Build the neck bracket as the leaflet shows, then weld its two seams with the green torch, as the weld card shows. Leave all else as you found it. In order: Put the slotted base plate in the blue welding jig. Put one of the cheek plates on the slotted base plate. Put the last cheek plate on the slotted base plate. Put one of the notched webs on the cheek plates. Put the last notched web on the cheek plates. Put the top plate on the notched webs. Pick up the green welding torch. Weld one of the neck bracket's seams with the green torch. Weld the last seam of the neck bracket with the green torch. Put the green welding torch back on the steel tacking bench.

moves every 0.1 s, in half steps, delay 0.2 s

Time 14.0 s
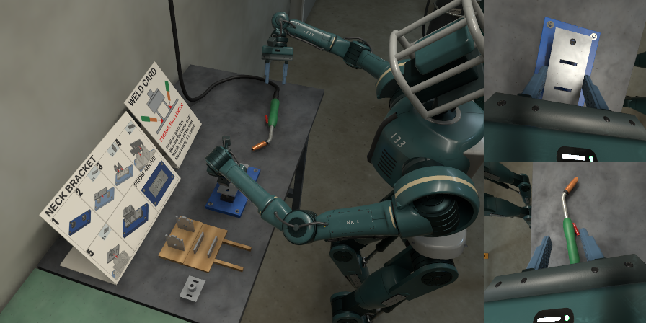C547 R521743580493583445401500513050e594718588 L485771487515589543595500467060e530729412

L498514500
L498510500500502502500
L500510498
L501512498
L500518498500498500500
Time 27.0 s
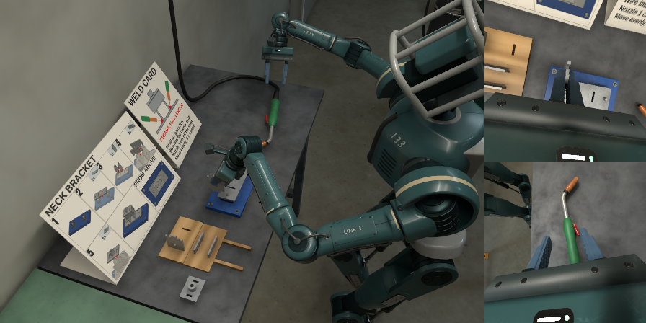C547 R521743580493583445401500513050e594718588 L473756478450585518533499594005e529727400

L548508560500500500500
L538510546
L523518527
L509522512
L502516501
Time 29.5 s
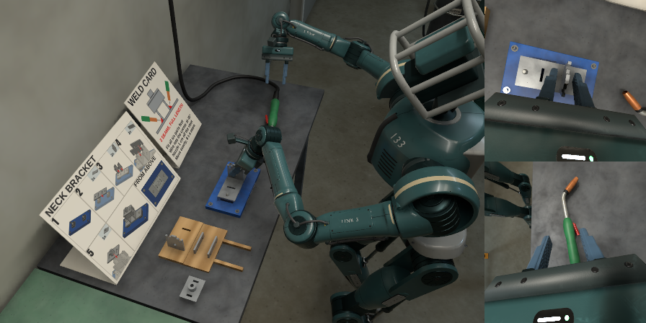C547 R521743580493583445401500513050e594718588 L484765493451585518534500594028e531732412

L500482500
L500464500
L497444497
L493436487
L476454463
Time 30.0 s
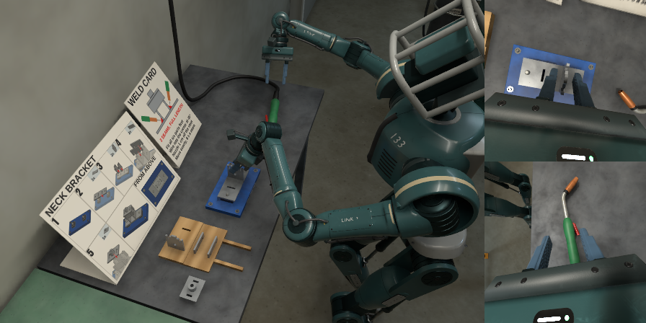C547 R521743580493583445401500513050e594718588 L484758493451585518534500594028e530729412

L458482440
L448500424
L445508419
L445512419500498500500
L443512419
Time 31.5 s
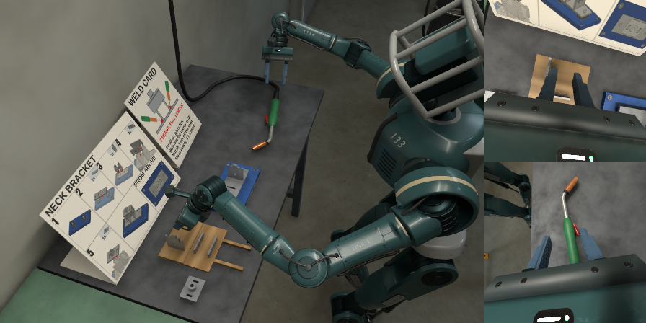C547 R521743580493583445401500513050e594718588 L444759433450585517532500595028e531724379

L490500486
hold
hold
hold
hold
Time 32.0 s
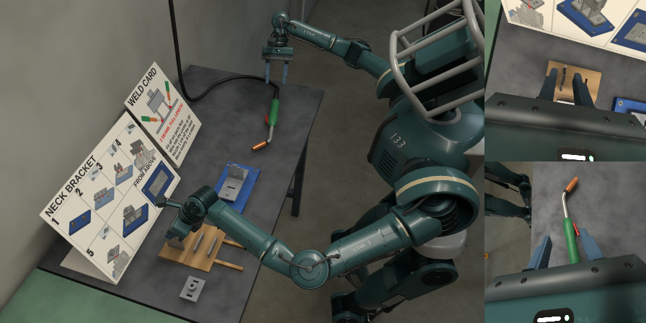C547 R521743580493583445401500513050e594718588 L442760429450585517532500595028e531723378

L500518500
L500534500500502500500
L498544500
L498544500
L500536500
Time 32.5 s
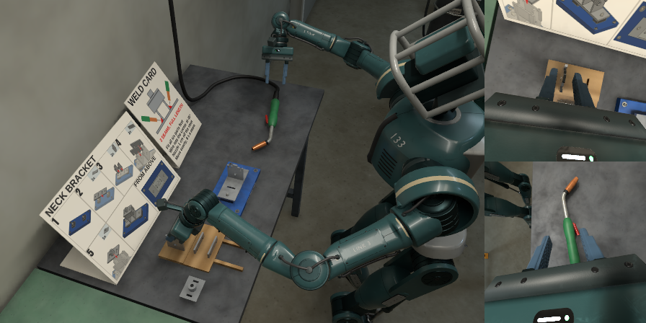C547 R521743580493583445401500513050e594718588 L442766429450585517533500594028e532725379

L500524500
L500512498
hold
L500500500
L500500500500500500472
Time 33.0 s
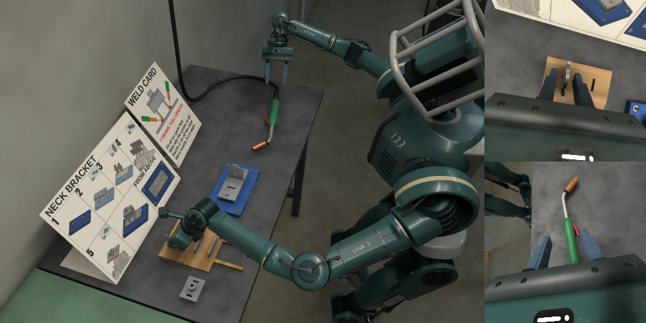C547 R521743580493583445401500513050e594718588 L442772429450585517533500594028e532728380

hold
hold
hold
hold
hold
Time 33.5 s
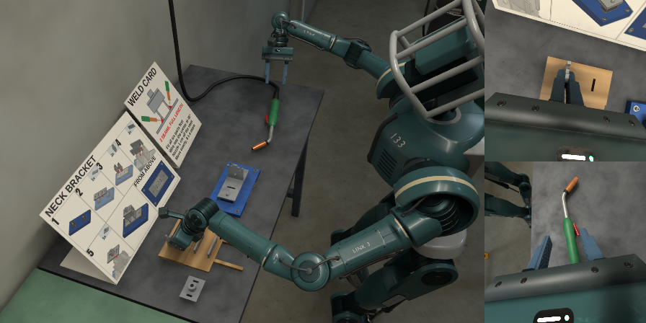C547 R521743580493583445401500513050e594718588 L442772429450585517533500594005e532728380

L500496500
L500482500
L503466503
L513462517
L525464535
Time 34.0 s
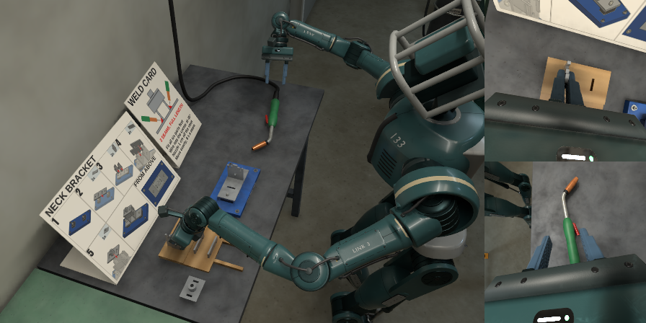C547 R521743580493583445401500513050e594718588 L442768429450585517533500594005e532726379

L540466552e498502509
L549468566e498506515
L556472575500502498500
L559476578
L559482578
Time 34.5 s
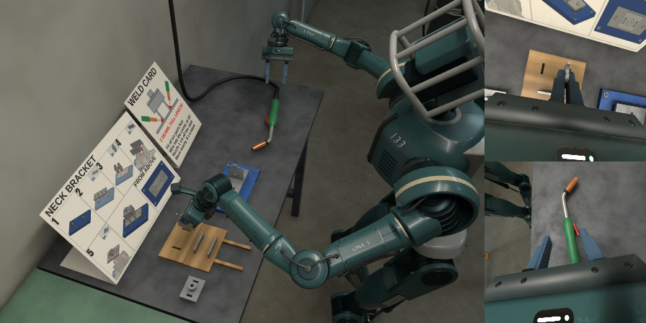C547 R521743580493583445401500513050e594718588 L453759444450585518533500594005e531726382

L559488580
L561494582500500498500
L559498580
L559502580
L556504575
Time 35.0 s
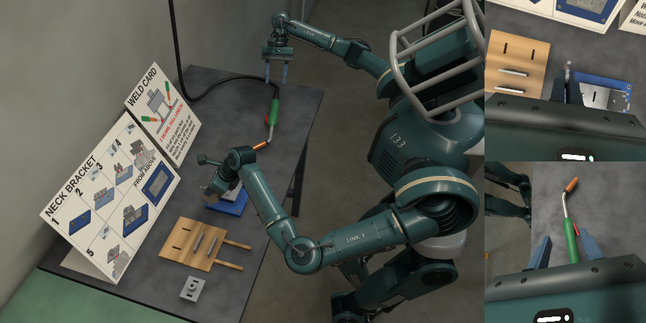C547 R521743580493583445401500513050e594718588 L469756467451586517533500594005e529727392

L549506566
L540510552500500498500
L524518531
L509524512
L500516502
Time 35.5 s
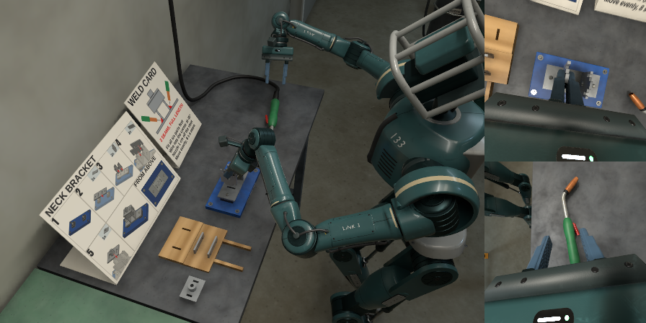C547 R521743580493583445401500513050e594718588 L480758482452586517533500594005e529729403

hold
hold
L500506500500500502500
L500512498
L501512498500502502500
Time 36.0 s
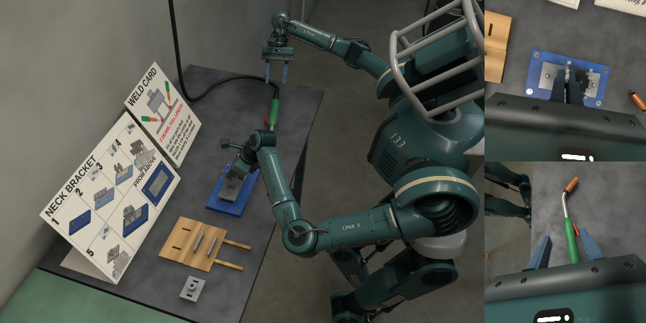C547 R521743580493583445401500513050e594718588 L481761483451586517533500594005e530731404

L502510500
L500514500500500500500
L500516500
L500510500
hold
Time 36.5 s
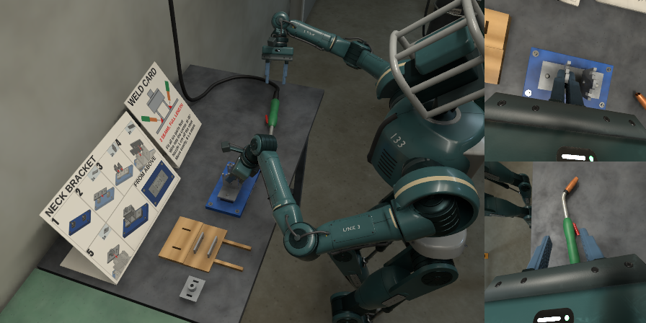C547 R521743580493583445401500513050e594718588 L481765483451585518534500594005e531732403

hold
L500504500500500498523
hold
hold
hold
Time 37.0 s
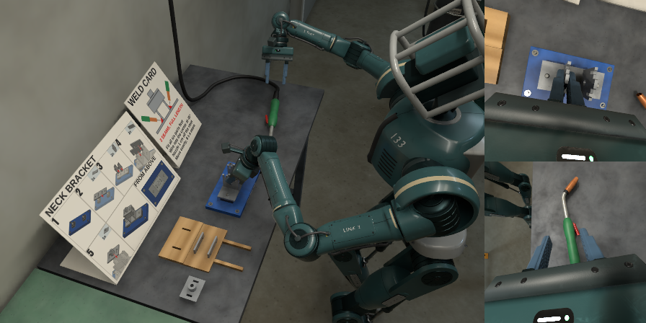C547 R521743580493583445401500513050e594718588 L481765483451585518534500594011e531733403

L500498500
hold
L500490500
L500472500
L499452494500500500540
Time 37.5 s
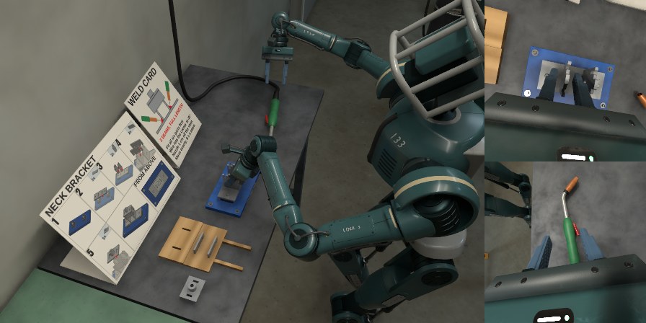C547 R521743580493583445401500513050e594718588 L481765483451586518534500594028e531733403

L495440487500500500540
L486452468500500500540
L476482446500500500538
L465510426
L461524419
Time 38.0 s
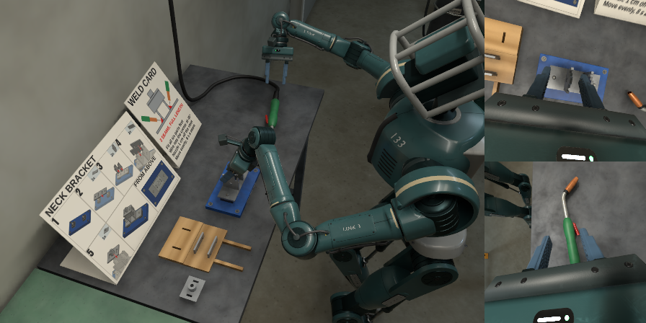C547 R521743580493583445401500513050e594718588 L478754476451585518534500594059e529727398

L460528415500498498500e516516440
L462532415
L462532413
L460530415
L462528421500498500500
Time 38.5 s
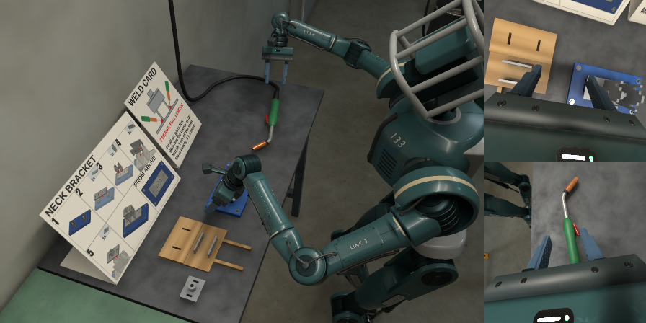C547 R521743580493583445401500513050e594718588 L467761452452586517533500594079e533731381

L465528424
L472522437
L481514455
L490508476
L496504491
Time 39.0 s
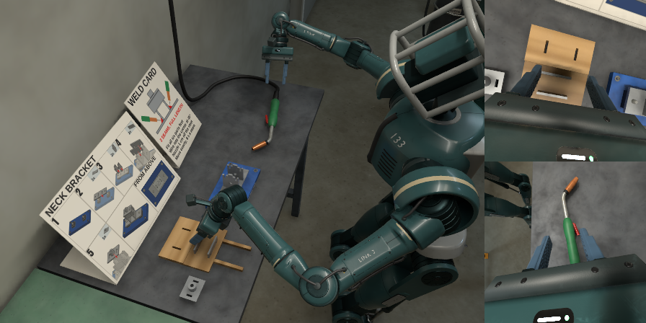C547 R521743580493583445401500513050e594718588 L459768434452586517533500595079e537731371

hold
L500500500
hold
L500508500
L500526500
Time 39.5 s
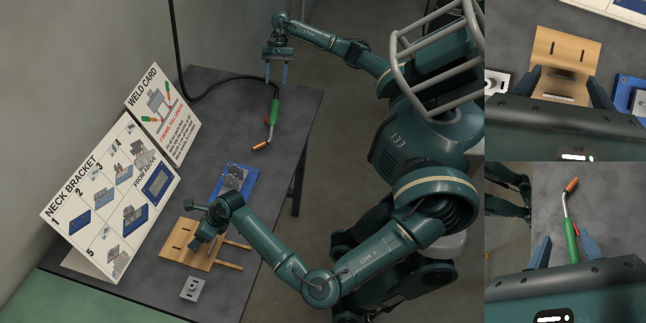C547 R521743580493583445401500513050e594718588 L459768433452586517532500595079e537731371

L500540500500502498500
L500544500
L500540502
L500530500
L500518500
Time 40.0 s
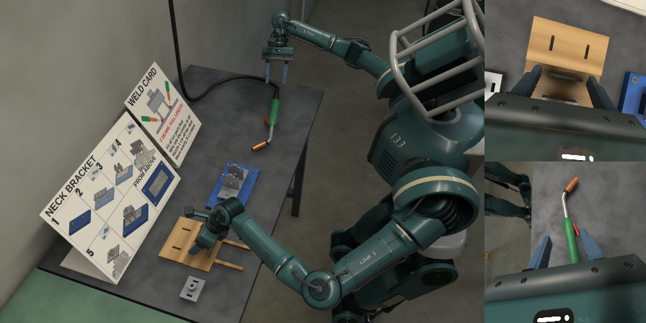C547 R521743580493583445401500513050e594718588 L459778433453587517533500594079e539734372

hold
L500502500
hold
L500500500500500500460
L500500500500500500460
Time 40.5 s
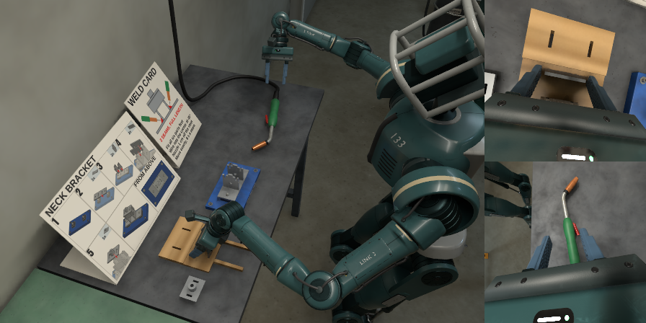C547 R521743580493583445401500513050e594718588 L459780433453586517533500594079e539735372

L500500500500500500460
L500500500500500500460
L500500500500500500490
L500500500500500500490
L500492500500500500490
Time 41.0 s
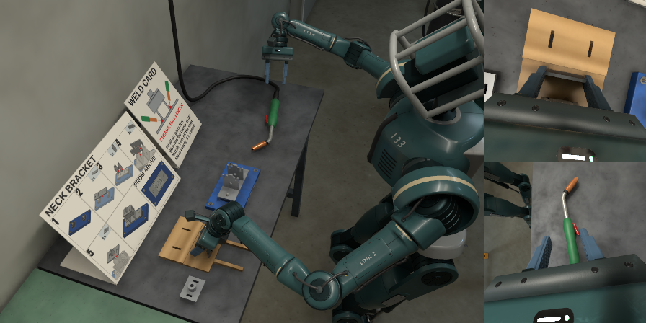C547 R521743580493583445401500513050e594718588 L459780433453586517533500594065e539735372

L500476500
L502458508
L507450521
L513444538
L521440552
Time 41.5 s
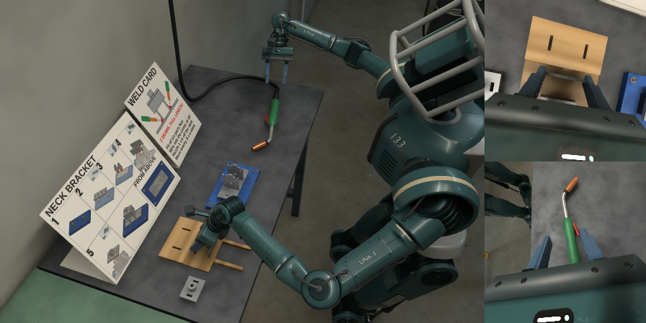C547 R521743580493583445401500513050e594718588 L459773435453586517533500594065e538733372

L525436566
L526440572
L527446578
L530454581500502498500
L532464587
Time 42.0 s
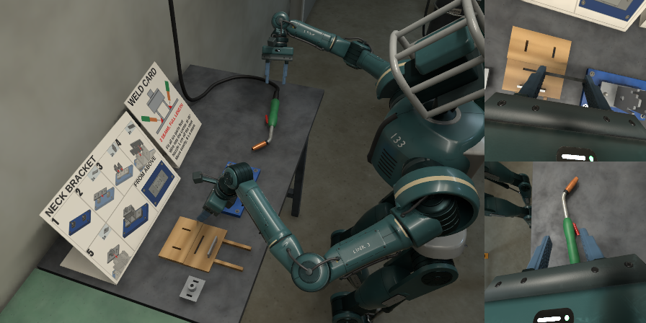C547 R521743580493583445401500513050e594718588 L466756453452586517533500594065e531728382

L533476591
L533488593
L533496591
L531502583
L528506571
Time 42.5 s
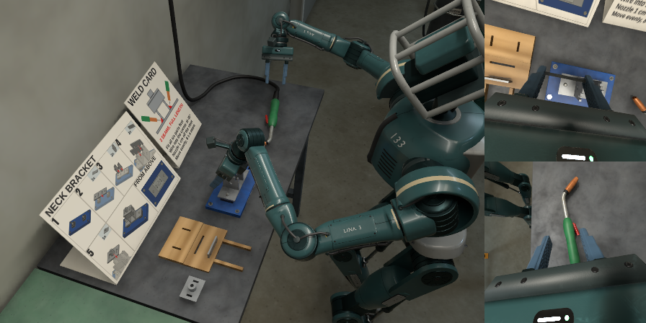C547 R521743580493583445401500513050e594718588 L475750477453587517534500594065e528724402

L519512553
L509520527
L502520510
L500510500
L502502500500500498500
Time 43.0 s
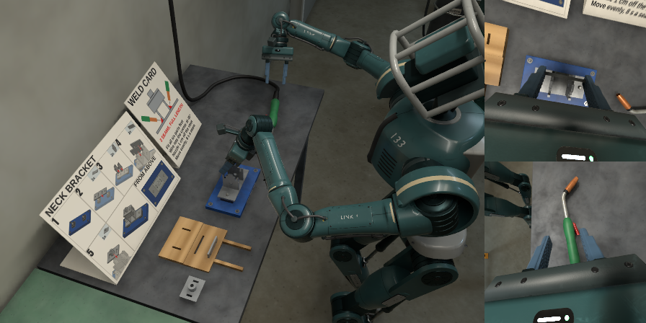C547 R521743580493583445401500513050e594718588 L479754489453587517534500594065e528725411

hold
L500500500
L500504498
L500512498500498502500
L500518500
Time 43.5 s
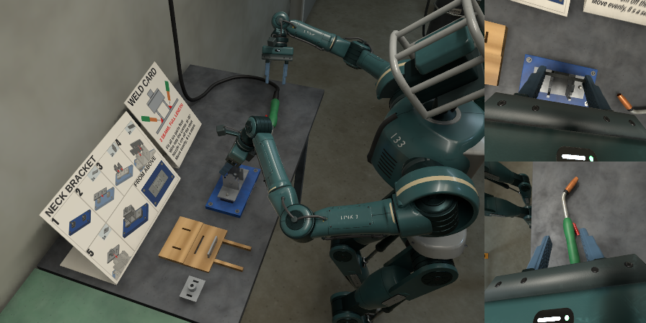C547 R521743580493583445401500513050e594718588 L479755489454587517534500594065e528725411

L500518500500500502500
L498518500
L500524500
L500528500
L500528500
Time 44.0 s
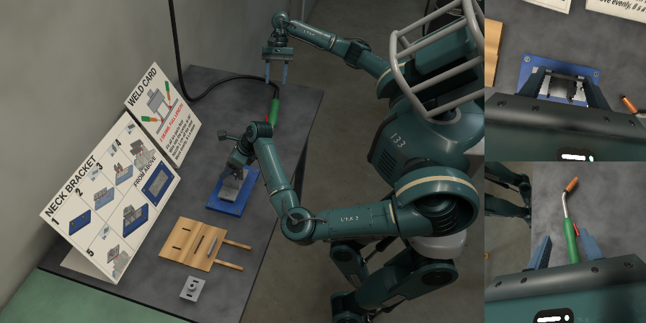C547 R521743580493583445401500513050e594718588 L479760489453587517533500594065e529728411

L500518500
L500508498
hold
hold
L500500500500500500500
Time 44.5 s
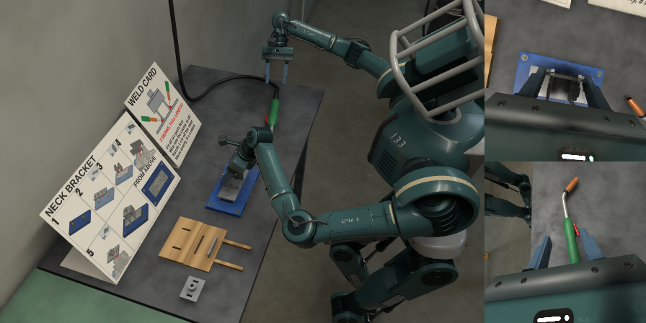C547 R521743580493583445401500513050e594718588 L479764489452586517533500594065e530729410

hold
hold
hold
L500500500500500500514
hold
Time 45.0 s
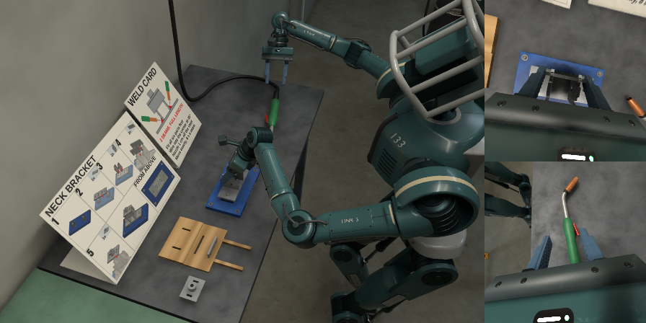C547 R521743580493583445401500513050e594718588 L479764489452586517533500594065e530729410

hold
hold
hold
L500490500
L500474500
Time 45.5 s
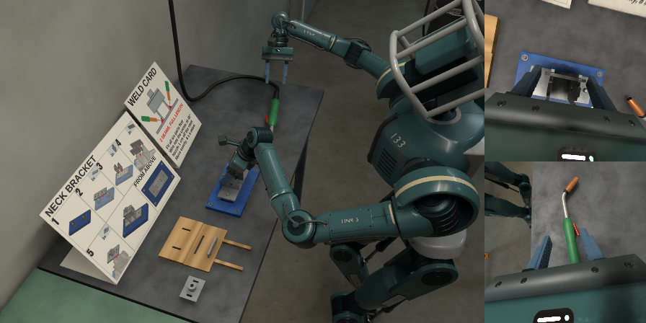C547 R521743580493583445401500513050e594718588 L479764489452586517533500594079e530729410

L499454496
L500438492500500498500
L496454468
L489484441
L484510419
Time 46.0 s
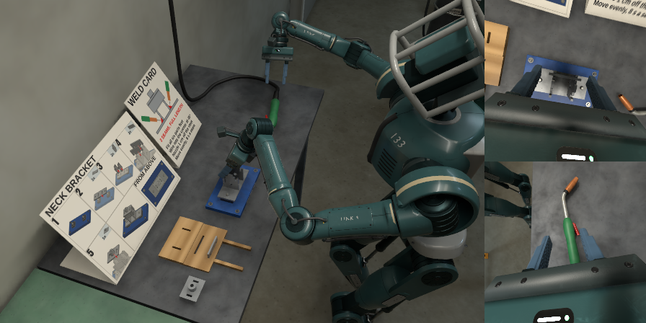C547 R521743580493583445401500513050e594718588 L479753486453587517533500594079e528724408

L484524411
L486528409
L485528407500498498500
L483528407
L484530409
